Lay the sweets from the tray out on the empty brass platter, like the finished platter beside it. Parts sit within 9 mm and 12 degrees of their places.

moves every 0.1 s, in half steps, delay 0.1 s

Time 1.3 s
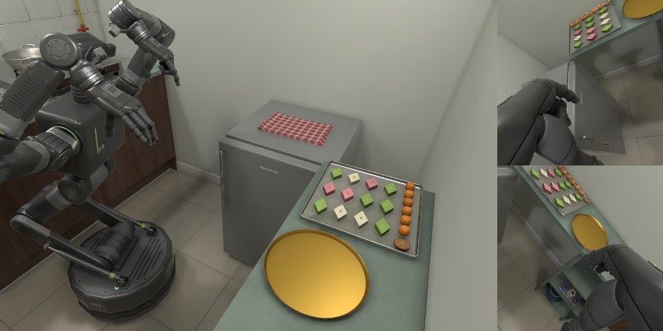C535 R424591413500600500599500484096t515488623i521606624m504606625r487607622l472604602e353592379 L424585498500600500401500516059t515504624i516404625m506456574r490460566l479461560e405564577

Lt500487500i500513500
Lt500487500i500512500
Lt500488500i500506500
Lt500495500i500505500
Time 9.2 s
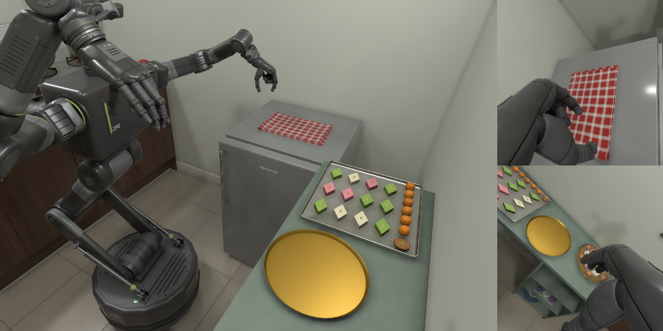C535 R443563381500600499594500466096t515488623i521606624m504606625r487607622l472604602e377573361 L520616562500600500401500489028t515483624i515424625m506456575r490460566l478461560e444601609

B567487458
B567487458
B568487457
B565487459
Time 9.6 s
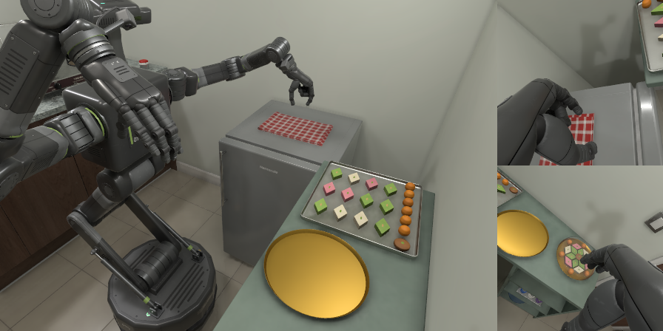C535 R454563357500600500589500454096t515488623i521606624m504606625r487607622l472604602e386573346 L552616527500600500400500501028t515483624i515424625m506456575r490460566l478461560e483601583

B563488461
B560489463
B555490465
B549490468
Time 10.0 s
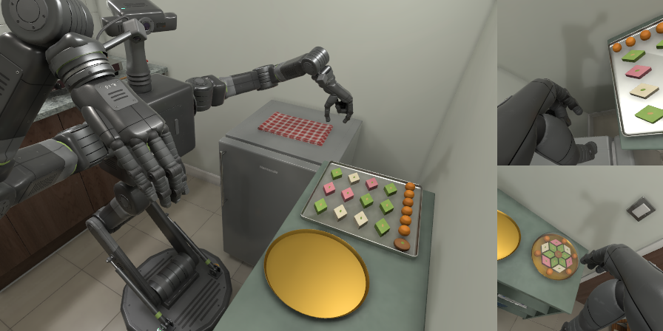C535 R462563333500600500583500444096t515488623i521606624m504606625r487607622l472604602e392573331 L579616490500600500401500513028t515483624i515424625m506456575r490460566l478461560e517601555

B544492472
B538493477
B532494480
B525496485
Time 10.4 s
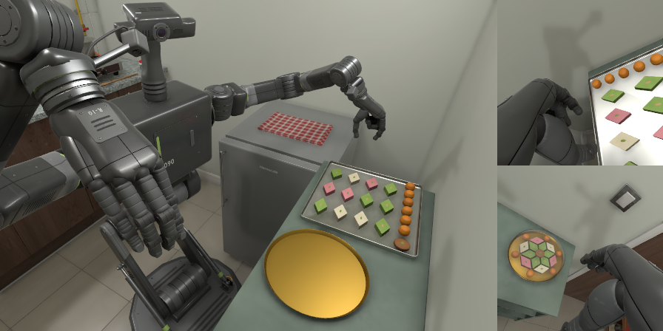C535 R464563316500600500578500437096t515488623i521606624m504606625r487607622l472604602e395573320 L595616462500600500402500521028t515483624i515424625m506456575r490460566l478461560e538601532

B518498489
B509499494
hold
R494496506
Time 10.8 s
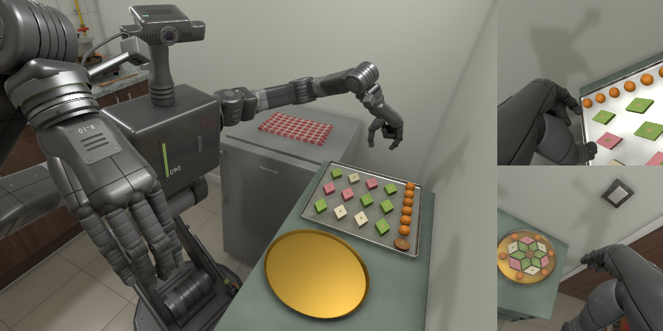C535 R466564308500600500576500435096t515488623i521606624m504606625r487607622l472604602e396573315 L601616450500600500403500525028t515483624i515424625m506456575r490460566l478461560e547601522

hold
hold
hold
hold
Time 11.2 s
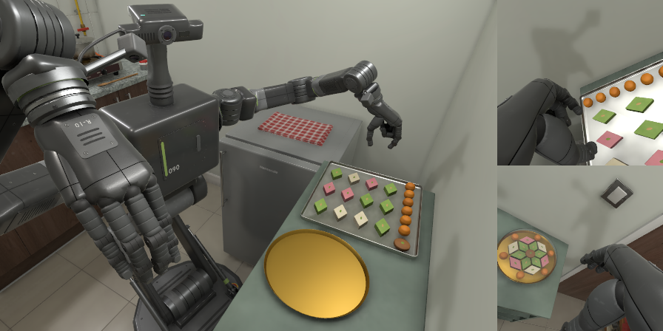C535 R465563310500600500576500435096t515488623i521606624m504606625r487607622l472604602e396573315 L600616451500600500403500525028t515483624i515424625m506456575r490460566l478461560e547601522

hold
hold
L512520500500494500500
L526546499500488500500
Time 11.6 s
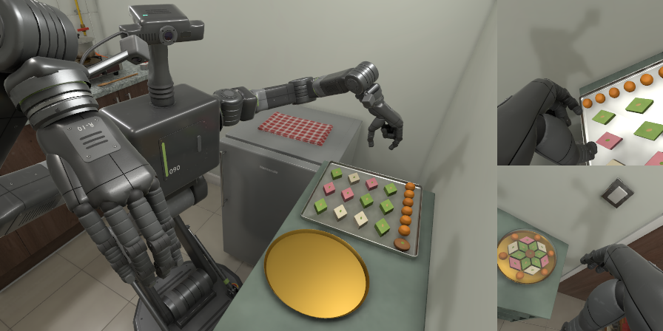C535 R465563309500600500576500435096t515488623i521606624m504606625r487607622l472604602e396573315 L601616450500600500403500525028t515483624i515424625m506456575r490460566l478461560e547601522

L541572496500484500500
L550586497500482500500
L556594495500480500500
L553592496500480500500
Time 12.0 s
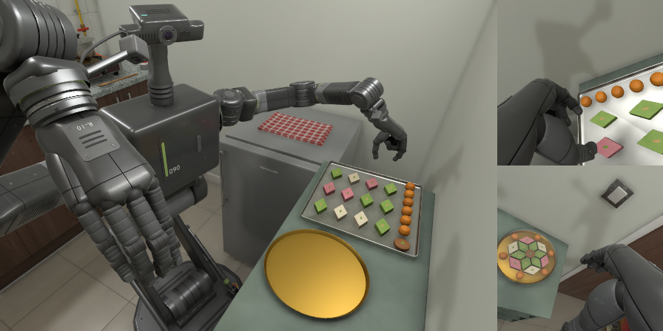C535 R465563309500600500576500435096t515488623i521606624m504606625r487607622l472604602e396573315 L608629450500600500401500515028t515483624i515424625m506456575r490460566l478461560e548604520

L546580497501482498500
L536560498501486498500
L519532499
L506510501
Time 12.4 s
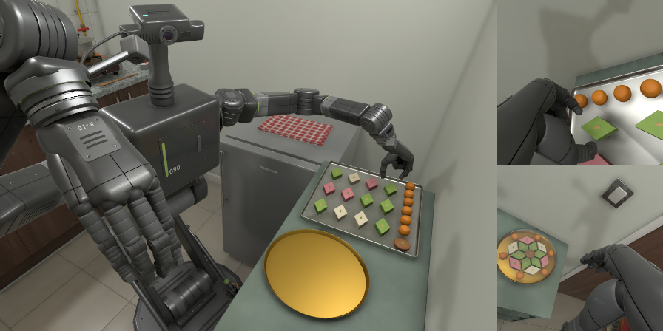C535 R465563309500600500576500435096t515488623i521606624m504606625r487607622l472604602e396573315 L618646449499600500400499502028t515483624i515424625m506456575r490460566l478461560e550609515

hold
hold
hold
L498520499498502499500
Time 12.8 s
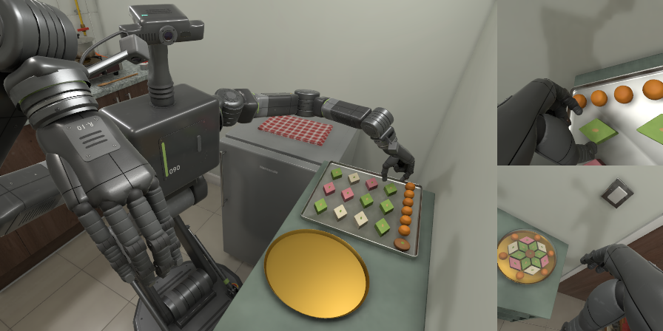C535 R465563309500600500576500435096t515488623i521606624m504606625r487607622l472604602e396573315 L619647449500600500400500501028t515483624i515424625m506456575r490460566l478461560e550610515

L498540499
L497546501500502500500
L499534502t500497500i500502500
L499520502t500494500i500504500
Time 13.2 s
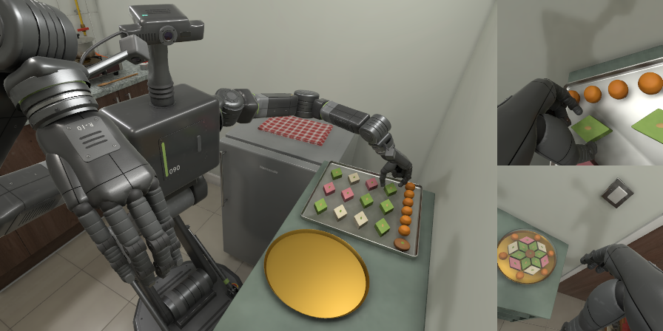C535 R465563309500600500576500435096t515488623i521606624m504606625r487607622l472604602e396573315 L619654449500600500400500503028t515483624i515424625m506456575r490460566l478461560e550611516

L497510501i500504500
L498502499t500495500i500504500
Lt500496500i500504500
Lt500501500i500504500
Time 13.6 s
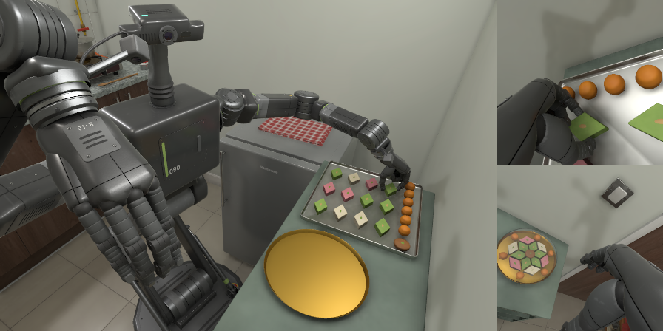C535 R465563309500600500576500435096t515488623i521606624m504606625r487607622l472604602e396573315 L619657449500600500400500503020t515477624i515428625m506457575r490460566l478461560e549612516

Lt500498499m500500499r500500499
Lt500495499i500505499m500500497r500500497l501500497
L497490501
L497472501t501493499i501505499m500500497r500500497
L497456498500504500500m500500497r500500497l501500497e500484504
L489448491500512500500t500494499m500500497e500482504
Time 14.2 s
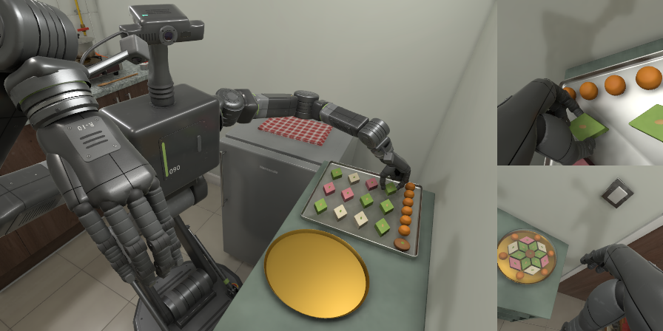C535 R465563309500600500576500435096t515488623i521606624m504606625r487607622l472604602e396573315 L619655449500600500400500503019t515477624i515429625m506456571r490460563l479461557e549612516

L474456481500520500500m500500497r500499497l500499498e498484508
L454472464500530500500
L437486450500536500500m500499498l500499499
L425494438500538500500
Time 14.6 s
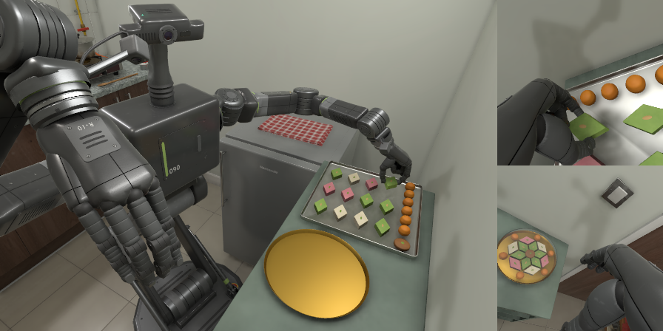C535 R465563309500600500576500435096t515488623i521606624m504606625r487607622l472604602e396573315 L614647445500600500401500516019t515477624i515429625m506456568r490459560l479460554e549608517

L419498432500538500500
L417498429500540500500
L417498429500540500500
L417498429499538502500
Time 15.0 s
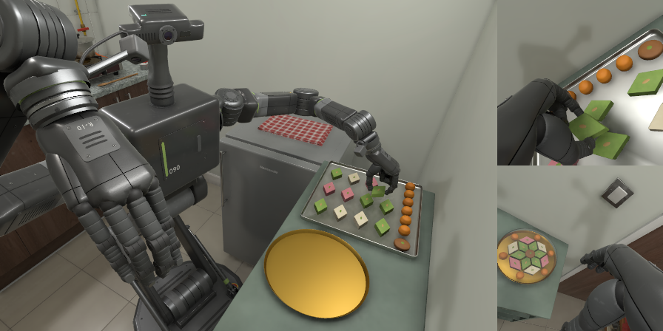C535 R465563309500600500576500435096t515488623i521606624m504606625r487607622l472604602e396573315 L599647432500600500409500542019t515477624i515429625m506455567r490459560l479460554e549609516

L417498431499538502500
L417498431500538500500e514504471
L416498430500538500500
L417496431500538500500
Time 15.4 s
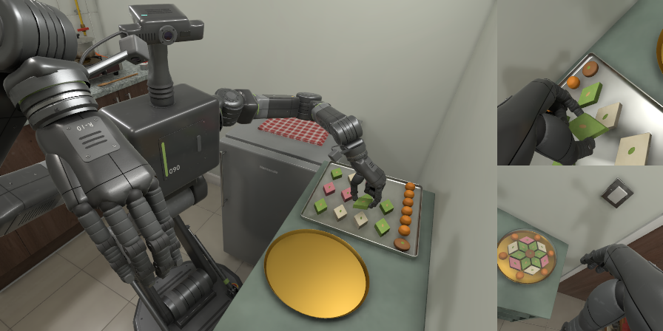C535 R465563309500600500576500435096t515488623i521606624m504606625r487607622l472604602e396573315 L582647418500600500424500565019t515477624i515429625m506455567r490459560l479460554e552611511

L417498431499538502500
L417498431499538502500
L419498432500538500500
L417498431500538500500t502494499i500505499r500499499
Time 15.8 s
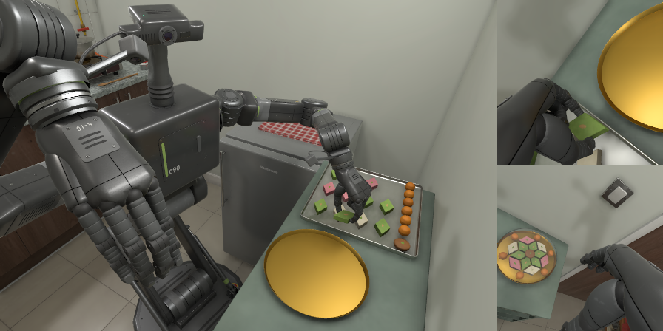C535 R465563309500600500576500435096t515488623i521606624m504606625r487607622l472604602e396573315 L565647403500600500444500583019t515477624i515429625m506455567r490459560l479460554e555614501

L417498431500538500500
L417498431499538502500
L417498431497538501500e506506425
L416498433498538499500
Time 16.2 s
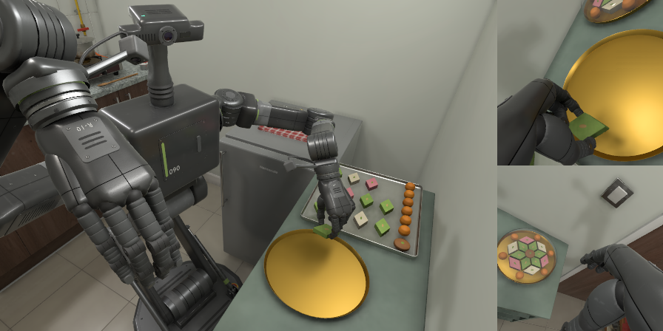C535 R465563309500600500576500435096t515488623i521606624m504606625r487607622l472604602e396573315 L548647389500600501469500595019t516477624i515429625m506455567r490458559l479460554e558618487

L424502440500536500500
L437512450500530500500t500495499
L459512467499520502500
L480508486
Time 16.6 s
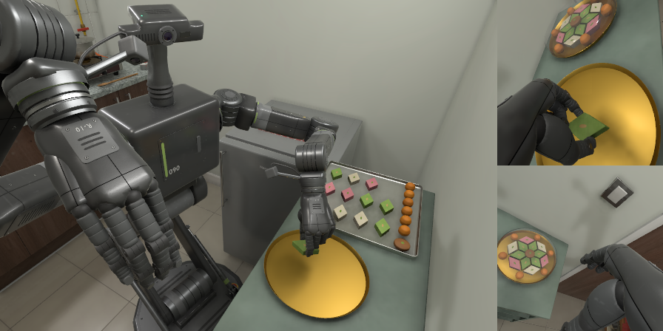C535 R465563309500600500576500435096t515488623i521606624m504606625r487607622l472604602e396573315 L533648376500600500493500600019t516477624i515429625m506455567r490458559l479460554e558619472

hold
L500498504
L500496504498500499500
hold
